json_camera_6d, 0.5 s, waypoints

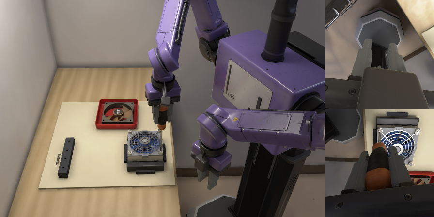R -2 28 1091, -3 77 63, -97 15 -22, 30. L 122 196 965, -2 77 64, -68 -48 55, 26. Camera 948, 2 -77 -64
{"right": {"position": [-0.002, 0.028, 1.091], "rotation": [0.261, 0.615, -0.744, -0.965, 0.146, -0.218], "gripper": 0.030}, "left": {"position": [0.122, 0.196, 0.965], "rotation": [-0.729, 0.425, -0.537, -0.684, -0.477, 0.551], "gripper": 0.026}}

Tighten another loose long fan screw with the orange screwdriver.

{"right": {"position": [-0.003, 0.027, 1.090], "rotation": [0.908, 0.273, -0.316, -0.418, 0.575, -0.703], "gripper": 0.020}, "left": {"position": [0.121, 0.196, 0.965], "rotation": [-0.728, 0.426, -0.538, -0.686, -0.476, 0.550], "gripper": 0.026}}
